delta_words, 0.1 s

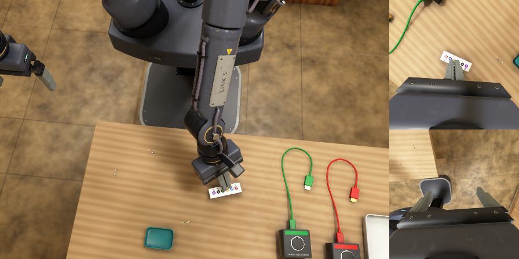R -374 638 350, 0 100 0, -99 0 10, 110. L 78 837 163, 26 88 -39, -85 1 -53, 2. Camera 1672, 0 94 35, 100 0 0

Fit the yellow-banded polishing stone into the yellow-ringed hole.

R right 0 tipaway 0 L left 1 close 2
